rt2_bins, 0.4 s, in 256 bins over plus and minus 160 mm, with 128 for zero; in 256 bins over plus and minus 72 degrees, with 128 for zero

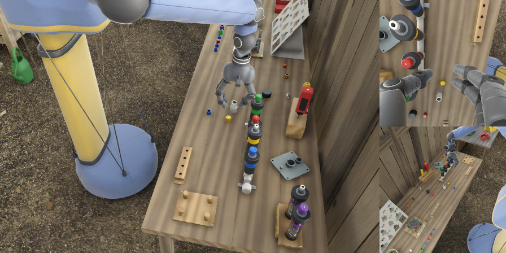R 737 -383 224, -4 -2 -100, -100 4 4, 39, tips 0 -31 177, 15 30 178, -15 30 178. Base. Camera 719 -1338 1019, -11 70 -70, 99 16 0

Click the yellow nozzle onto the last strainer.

0 117 187 89 130 127 128 189 128 128 128 128 128 128 128 128 128 128 128 128
